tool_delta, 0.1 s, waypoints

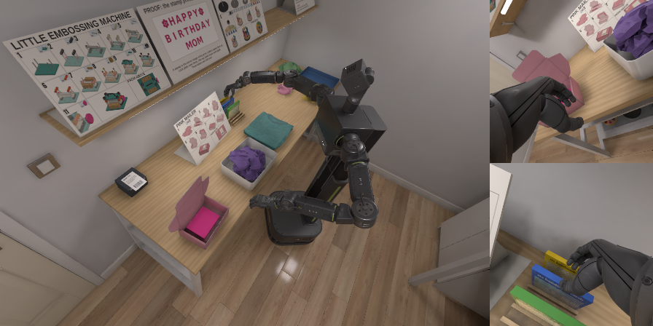R -5 1003 1437, -18 94 -29, -85 0 53, 29, tips 13 18 104, 18 60 105, 3 60 105, -11 61 103, -23 63 92. L 183 1017 566, -20 98 7, 92 21 -34, 30, tips 12 -18 104, 18 -61 105, 3 -61 105, -11 -61 102, -23 -63 92. Base. Camera 1169, 9 77 63, 99 -12 0

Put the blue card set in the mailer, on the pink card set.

R494500516500500500501i500500499m500500500r500500500l500500500 L500500500500500500501t500500500i500499500m500501501r500500500l500500500 B500499500
